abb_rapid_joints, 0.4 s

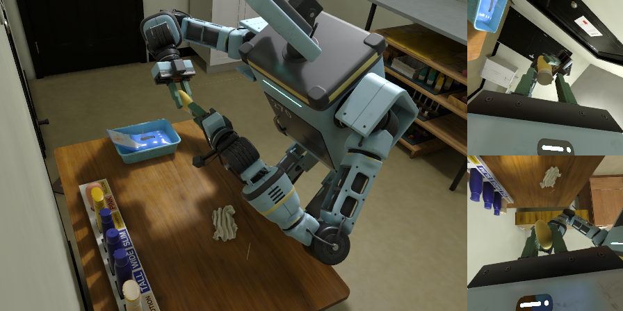R joints 122 65 -73 126 121 -55 142, 426 -126 1008, 7 79 -61, -99 -2 -14, 24. L joints 72 22 -39 121 91 -46 -98, 428 -61 1010, 0 -100 1, 34 1 94, 44. Torso joints 322. Base. Camera 899 719 1598, -48 -61 -62, -82 57 7
T_ROB_R: MoveAbsJ [121.9,64.9,-73.4,126.1,121.1,-54.6,142.3], vmax, fine, tool0;
T_ROB_R: g_MoveTo 24.3;
T_ROB_L: MoveAbsJ [72.2,21.9,-38.8,121.2,91.4,-45.9,-97.5], vmax, fine, tool0;
T_ROB_L: g_MoveTo 43.6;
Set_torso [322.0];
Set_base [0.0,0.0,0.0];

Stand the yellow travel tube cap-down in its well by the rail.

T_ROB_R: MoveAbsJ [122.0,63.7,-74.0,124.8,115.9,-56.3,138.0], vmax, fine, tool0;
T_ROB_R: g_MoveTo 20.7;
T_ROB_L: MoveAbsJ [69.5,29.0,-33.4,123.9,98.7,-49.4,-100.2], vmax, fine, tool0;
Set_base [-0.1,0.2,0.0];
